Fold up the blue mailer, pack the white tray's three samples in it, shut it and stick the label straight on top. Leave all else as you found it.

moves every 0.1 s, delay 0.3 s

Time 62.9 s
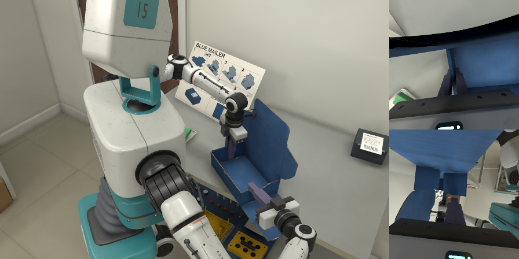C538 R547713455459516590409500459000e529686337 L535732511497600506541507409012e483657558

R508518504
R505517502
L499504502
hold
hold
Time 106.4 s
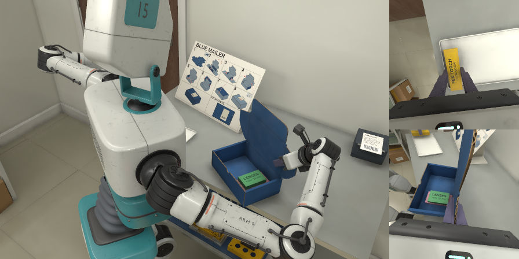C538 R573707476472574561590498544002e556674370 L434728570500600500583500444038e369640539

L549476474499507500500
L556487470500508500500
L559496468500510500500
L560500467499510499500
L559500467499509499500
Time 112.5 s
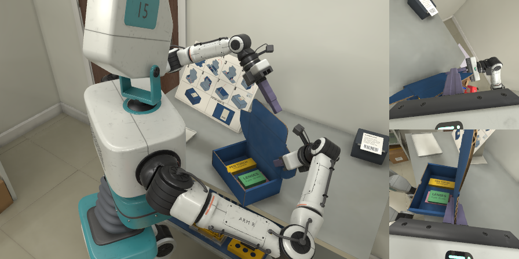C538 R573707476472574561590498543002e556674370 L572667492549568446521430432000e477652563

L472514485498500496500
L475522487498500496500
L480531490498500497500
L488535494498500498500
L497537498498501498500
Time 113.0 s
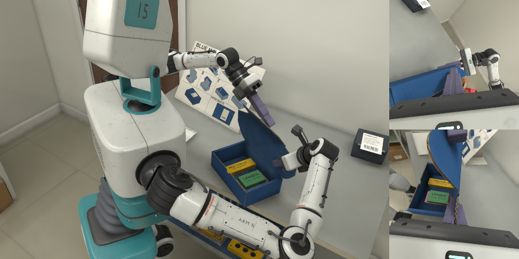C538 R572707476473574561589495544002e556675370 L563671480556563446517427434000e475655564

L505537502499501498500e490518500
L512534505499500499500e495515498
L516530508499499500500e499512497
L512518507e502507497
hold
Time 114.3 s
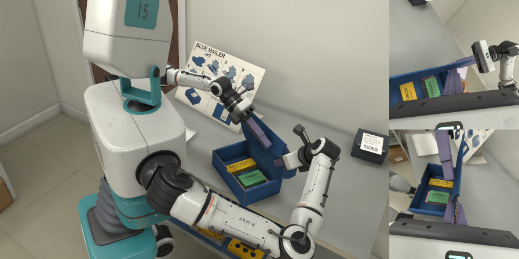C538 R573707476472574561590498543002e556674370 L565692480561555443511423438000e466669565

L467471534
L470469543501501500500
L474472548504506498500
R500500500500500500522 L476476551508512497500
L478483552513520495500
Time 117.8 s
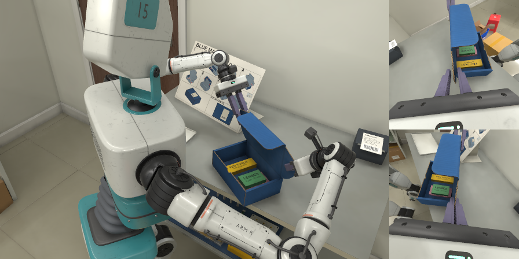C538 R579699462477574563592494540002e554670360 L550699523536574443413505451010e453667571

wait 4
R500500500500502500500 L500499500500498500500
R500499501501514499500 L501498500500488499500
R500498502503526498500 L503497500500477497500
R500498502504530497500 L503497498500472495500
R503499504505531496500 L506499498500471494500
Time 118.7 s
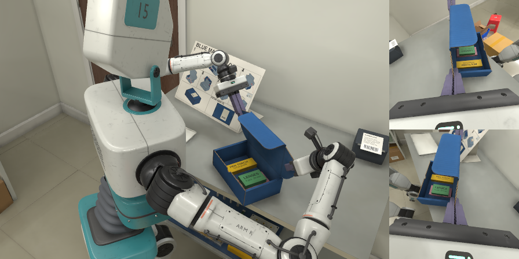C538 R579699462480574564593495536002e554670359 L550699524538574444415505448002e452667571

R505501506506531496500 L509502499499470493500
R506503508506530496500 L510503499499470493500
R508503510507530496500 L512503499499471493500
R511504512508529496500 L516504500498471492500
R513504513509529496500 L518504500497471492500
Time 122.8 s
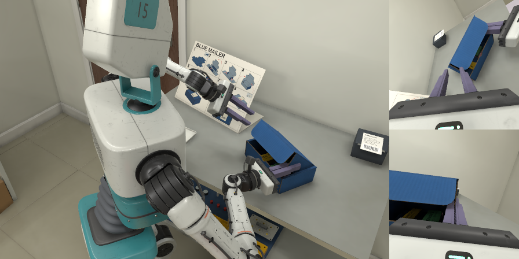C538 R593710476591503540540502409002e534706374 L555690519576565503460550423036e450654574

L530508466518513521500
R500501500500500501524 L524510472514510516500
L512515485508505507500e523497473
L503518496e506503493
L500511500
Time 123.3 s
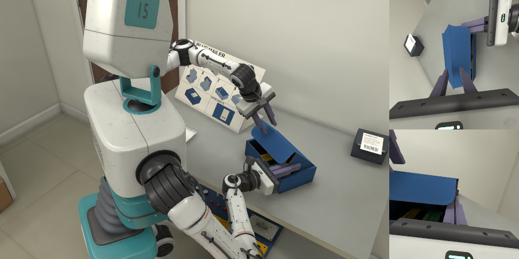C538 R593710476591502540540502409002e534706374 L570690502543589516422545458036e490638552

L500505500
L500502500500500500500
R493500496500497500500 L500502500
R470500485500488500500
R456500475498481502474
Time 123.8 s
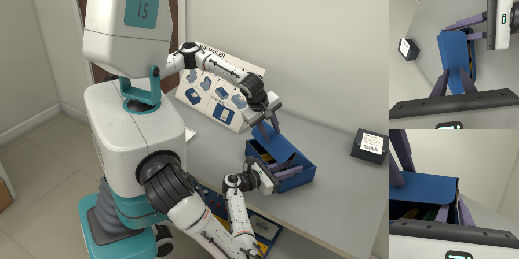C538 R593710476591503540540503409026e534706374 L572695499541589519419545462036e496638544

R470499471492483509500e506461442
R491500476486488516500e517452458
R507500487484493518500e522458480
R513501497485496517500e524469500
R514503507488499514500
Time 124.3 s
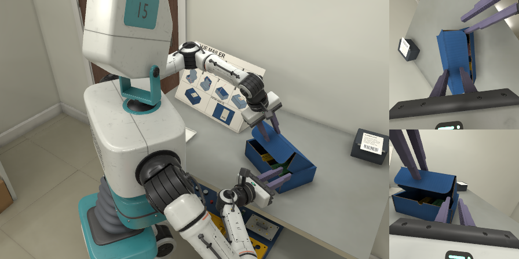C538 R579710465579516560560501420025e534697353 L572695499541589519419545462036e496638544

R513505514490500511500
R510509513493500509500
R506512508496500506500
R502514503
R499513500
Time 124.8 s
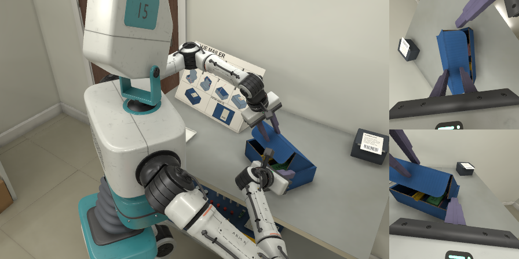C538 R586712467567549556564499423000e546682353 L571695499541589519419545462036e496638544

R498510499
R498510499
R498510499498500502500
hold
hold
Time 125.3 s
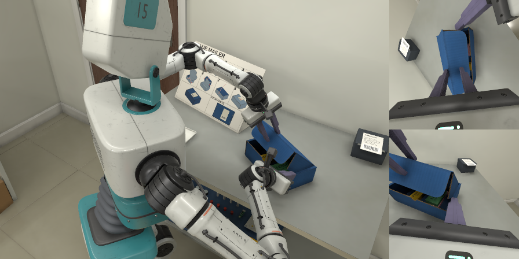C538 R587715468566551555564500423000e546683356 L571695499541589519419545462036e496638544

L501508502503500493500
L502515502507500486500
L501518502508500484500
L501517501507500485500
L500516501506500487500
L499514500505500489500
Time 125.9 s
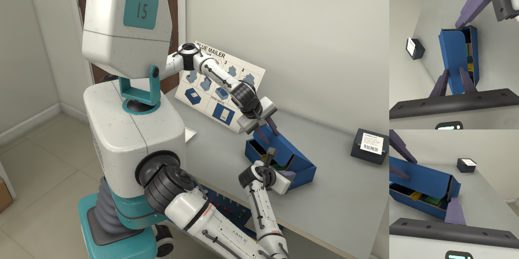C538 R587715468566551555564500423000e546684356 L572699500553581525426558466037e495640546

L498513500504500491500
L498512499504500492500
L499511499504500494500
L499509500503500495500
L500507500501500496500
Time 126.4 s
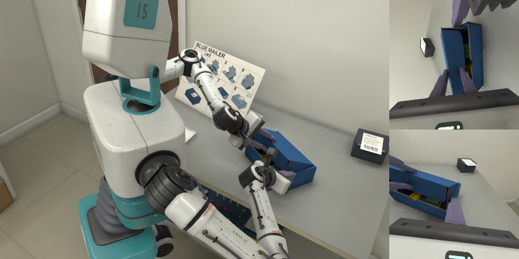C538 R587715468566551555564500423000e546684356 L570706499570564532442577473037e496646546

L500505500501500498500
hold
L501502500500500500500
hold
hold
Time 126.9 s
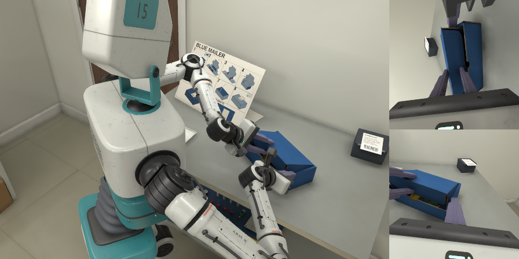C538 R587715468566551555564500423000e546684356 L570709499575557535448582476037e497650544

L499502500494500514500e497488505
L497503500487499528500
L495504499485499531500
L493510496486500529500
L493516496490501520500
L494520496494500511500
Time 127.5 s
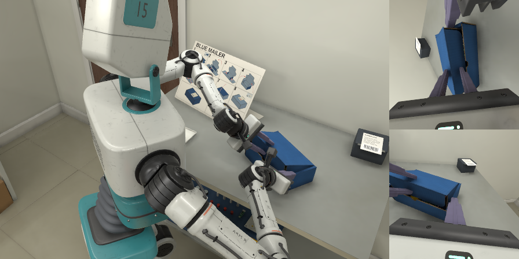C538 R587715468566551555564500423000e546683356 L569709498561574529433568469037e496646546

L496519497497500505500
L498516498
L499512500
L500509500
hold
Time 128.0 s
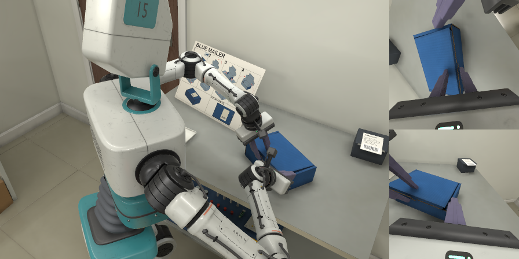C538 R587715468566551555564500423000e546683356 L565717497534593515416537461037e496648545

hold
R507496494494496495524 L501486502499499501500
R516483488489493487500e501492494 L502471504498496500484e498483503
R525479487486490480500e504479486 L506470511494489498500
R527485490485487475500e503476485 L508480518489482498500
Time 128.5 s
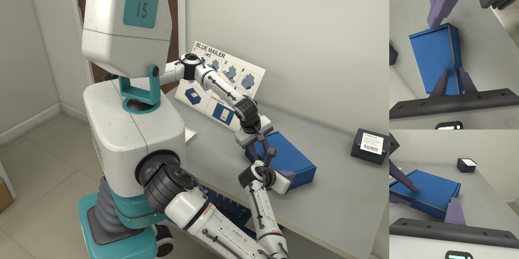C538 R587715469566551555564500423000e546683356 L565720497534593515416538461036e496650545

R534490494484486473500 L510487523486478497500
R537495499484486473500 L511491523485476496500
R543496504485487473500 L511490524485475496500
R547499508485487474500 L511490524486476496500
R550499512485487474500 L511490524486476496500
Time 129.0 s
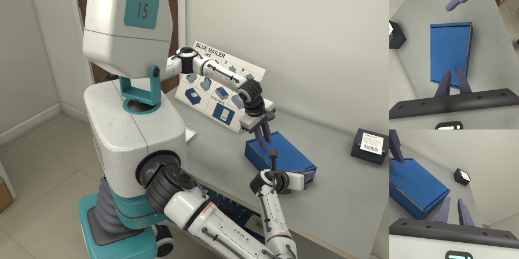C538 R600707463572539558569455443024e547674350 L568708504534594509430532436020e492646550

R551500513485487474500 L511490524485476496500
R550500514485487474500 L512490524485476496500
R549498514485487475500 L511491523487478497500
R540500512488489479500 L506495514492487498500
R531502508491492484500 L502499504
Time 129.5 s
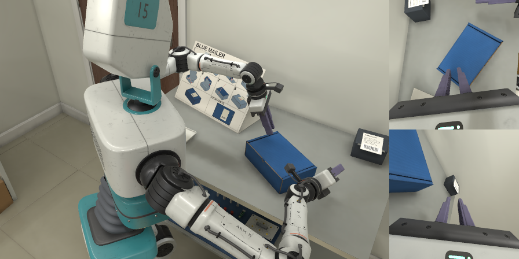C538 R626706468571520567545413479024e550675355 L574702517538592499470512405020e485649557

R526504505492494487500 L500500500500499500500
R520504503494496490500
R512504502496498494500
R505501501
hold
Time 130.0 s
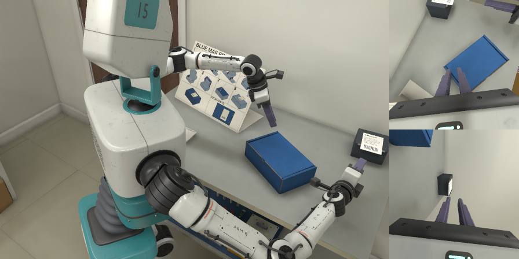C538 R647706474562511577510401506024e549690373 L577699523542591496492499400020e483650559

hold
hold
R501500499
R501500498
R500500498 B500500502
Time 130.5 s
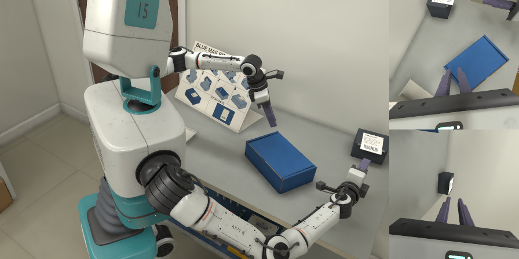C538 R650707474561511578505401510024e548693378 L577699523541591496492500400020e483650559

R500500498 L499500502 B500500504
R501500498 L498500503e496497503 B500500505
R501500496500501500500 L498500503 B500500506
R501500493 L498500502500499500500 B500500507
R501500491500501500500 L498500502 B500500508
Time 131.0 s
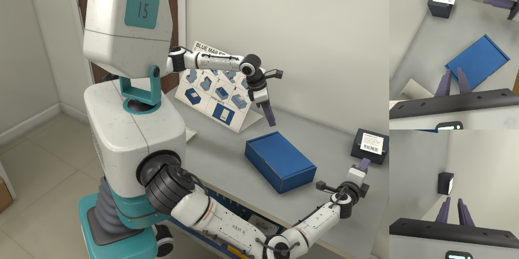C538 R650707475561511579505401510024e548693378 L576699525542591497492500400020e482650559

R502500490500502500500 L498500503 B500500510
R502500489 L498500503500499500500 B500500511
R502500487500502500500 L498500503 B500500512
R503500485 L499500502 B500500514
R503500483500502500500 L498500502 B500500515
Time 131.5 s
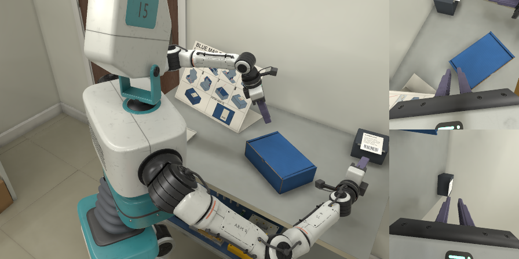C538 R650707477561511579505401510024e550692378 L572699530542591498497500400020e477649561

R504500482500503500500 L498500502500499500500 B500500515
R504500480500503500500 L499500502 B500500516
R504500478500503500500 L499500502 B500500518
R504500477500503500500 L498500502 B500500519
R505500476500504500500 L498500502 B500500519
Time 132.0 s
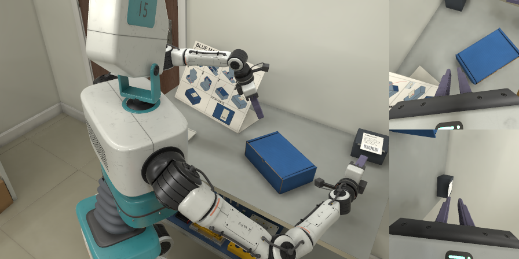C538 R650707479560511580505401510024e552692377 L566699538542591501504500400020e469649563

R505500475500504500500 B500500520
R505500473500504500500 L499500501500499500500 B500500521
R506500472500504500500 L498500502 B500500521
R506500472501504499500 B500500522
R506500471501504500500 L499500501 B500500523
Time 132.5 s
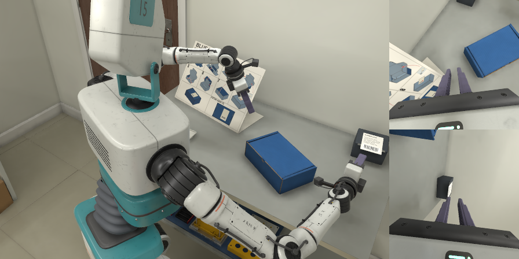C538 R649707481559511580505401510024e554691376 L558699547542591504511500401020e459649565

R506500470500504500500 B500500523
R507499469500504500500 L499500500 B500500523
R506501468500504500500 L499501500 B500500524
R506500468500505500500 L499501501 B500500524
R506500468500505500500 B500500524
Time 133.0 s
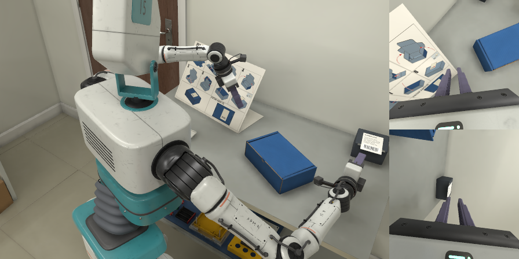C538 R649707482559511580505401510024e556691375 L547699557541591508521500402020e447649565

R507500467500505500500 B500500524
R507500467500505500500 L500500500 B500500524
R507499467500505499500 B500500524
R507500467500504499500 B500500524
R507500467500504500500 B500500524
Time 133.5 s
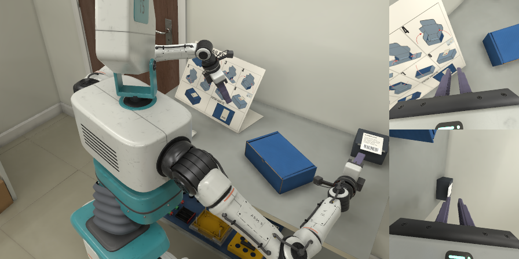C538 R649707482558511580505401510024e558691374 L535699566540591512530500405020e435649565

R507500467500505500500 B500500524
R507500468500505500500 B500500523
R507501468500505500500 B500500523
R507500468501505500500 L501500499 B500500522
R506500469501505500500 B500500522
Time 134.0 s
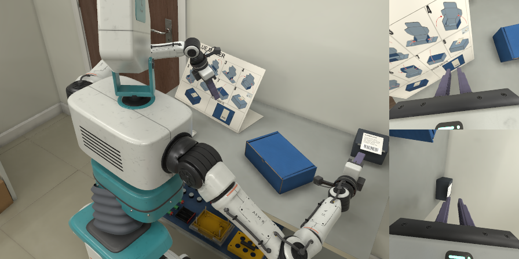C538 R649707482558511581504401510024e558690374 L523699573539591516539500408020e423650563

R506500469500505500500 L502500499 B500500521
R507500470500504500500 B500500520
R507500471500504500500 L502500500 B500500519
R506501472500504500500 B500500519
R505500473500504500500 L501499499 B500500518
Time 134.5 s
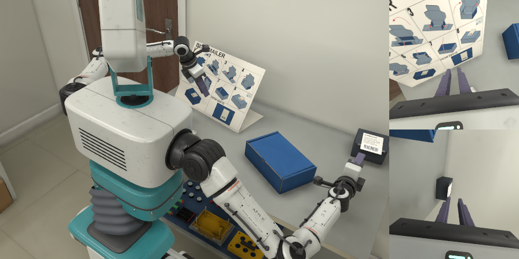C538 R649707482559510580505401510024e557691375 L512699579537591519546500411020e413650560

R505500474500504500500 L501499499 B500500517
R505500475500504500500 L502500499500501500500 B500500516
R505500477500504500500 L502500500 B500500515
R505499478500503500500 L502500499 B500500514
R505500479500503500500 L503500499 B500500513
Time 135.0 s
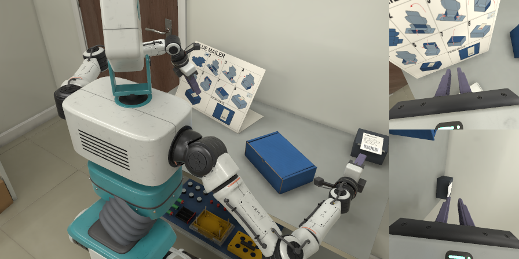C538 R649707480559511580505401510024e555690375 L502699582536591522552500415020e405649557

R504501481500503500500 L503500499 B500500512
R503500483500503499500 L503500499500501500500 B500500510
R503500484 L503500499 B500500509
R504500485501502500500 L503500499 B500500508
R503500487 L503501499 B500500507
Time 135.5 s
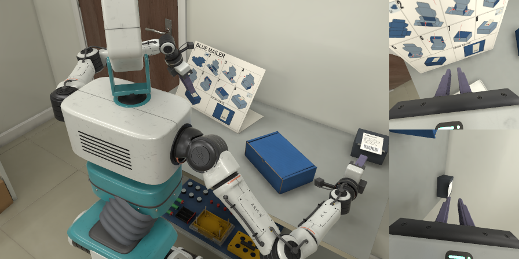C538 R650707479560511580505401510024e554690375 L496699585535591523556500417020e400649555

R502500489500502500500 L503501499500501500500 B500500505
R502500490 L503500499 B500500504
R502500492500501500500 L503499499
R501500494500501500500 L503500499 B500500501
R501500496500501500500 L503500499500501500500
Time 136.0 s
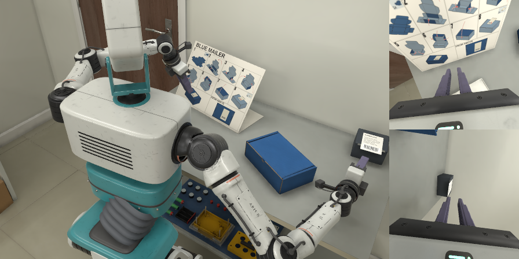C538 R650707477560510579505401510024e552691376 L494699585535591523557499418020e398650553

R501500497
L501500500
R500500498 L501500500
R500500499 L501500500
hold
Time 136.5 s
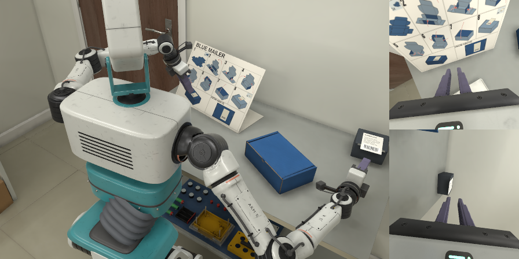C538 R651707475561510578505401509024e551691375 L495699585535591523556499417020e399650553

hold
R502501502
R509504511
R518508521
R522510526
R522510525
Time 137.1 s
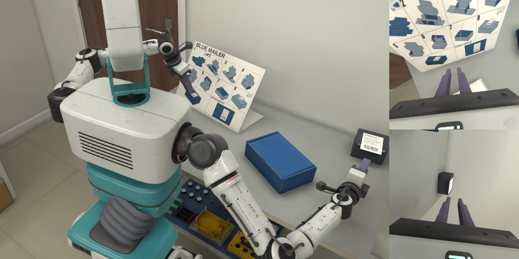C538 R651707475561510578505401509024e551692375 L495699585535591523556499417020e399650553

R520509522
R517508519
R512506514
R506504508
R502502503
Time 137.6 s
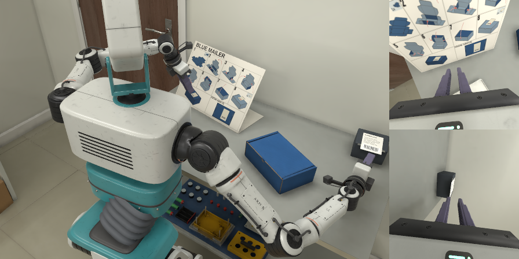C538 R662712487561510579504401509024e560696391 L495699585535591523556500417020e399650553

hold
hold
R508506510
R516512520
R519511525
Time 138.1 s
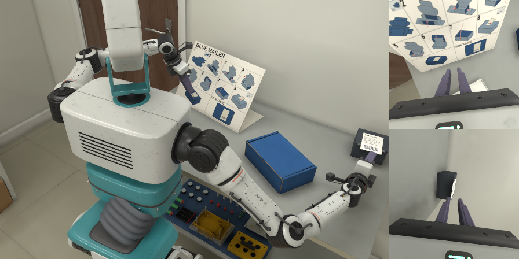C538 R665714492561510578505401509024e562697397 L495699585535591523556499417020e399650553

R517507523
R513503517
R508502511
R504501505
hold
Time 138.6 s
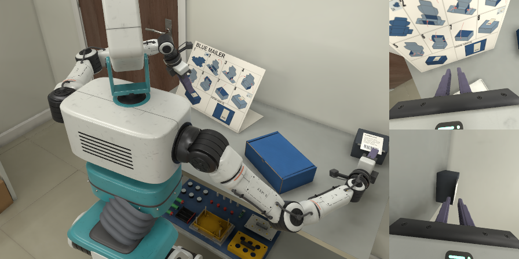C538 R673718501561510579505401509024e566698413 L495699585535591523556500417020e399650553

hold
R500500500500500500476
hold
hold
hold
hold
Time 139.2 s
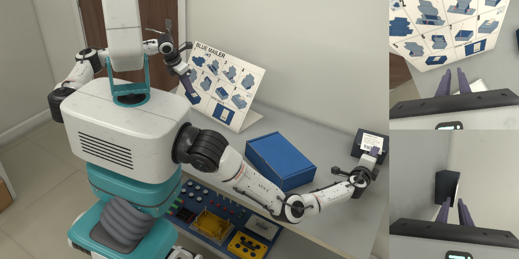C538 R675718504561510579505401509024e568697418 L495699585535591523556499417020e399650553

hold
hold
hold
R499494496
R497484492
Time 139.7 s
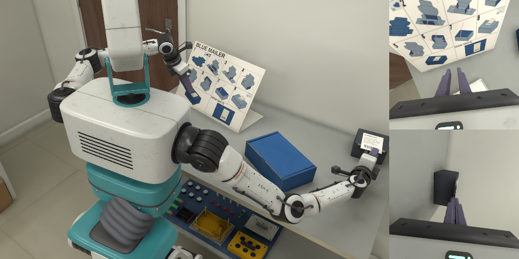C538 R675717504561509579504400509000e568697418 L495699585535591523556499417020e399650553

R490477485
R483478479
R478482473
R475484469
R474487468
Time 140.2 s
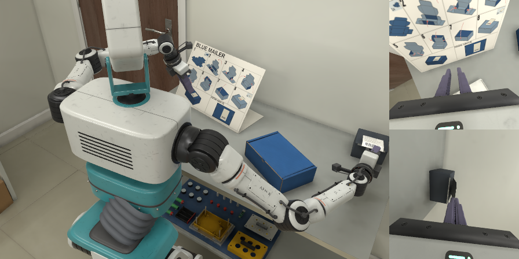C538 R672710500561510578505401509000e568695408 L495699585535591523556499417020e399650553

R475491469
R477494469
R478495469
R480495472
R483496476
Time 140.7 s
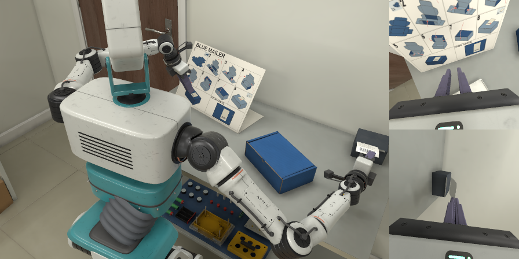C538 R659704485561511578505401510000e561688383 L495699585535591523556499417020e399650553

R489497482
R494498489
hold
hold
hold
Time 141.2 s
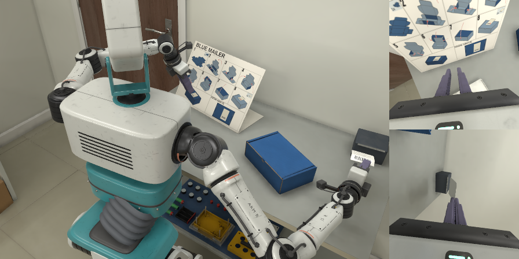C538 R649702470561510578505401510000e550686370 L495699585535591523556499417020e399650553

hold
hold
R499501501
R499501502 L501500500 B500500498
R500500502 L502500499 B500500496
R500500503500499500500 L503500499500501500500 B500500495
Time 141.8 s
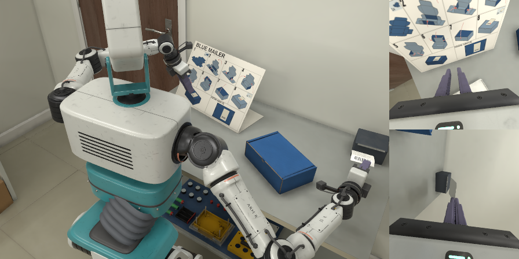C538 R648702470561510578505401509000e549687370 L495699585535591523556499417020e399650553

R499500504 L503500499 B500500494
R499500507500499500500 L503500499 B500500493
R498500509 L502500499 B500500492
R499500509500499500500 L502500499 B500500491
R498499511500498500500 L503500499500501500500 B500500489
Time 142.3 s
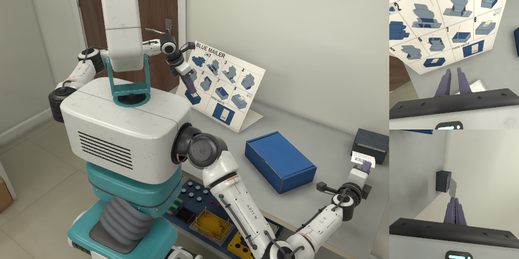C538 R649702468562510578505401509000e549687369 L499699584536591522554499416020e402650554

R498500513500497501500 L504500499 B500500488
R498500514 L504500499 B500500487
R497500516500498500500 L503500499 B500500485
R496500518500497500500 L502500499500501500500 B500500484
R497500519500497500500 L502500499 B500500484
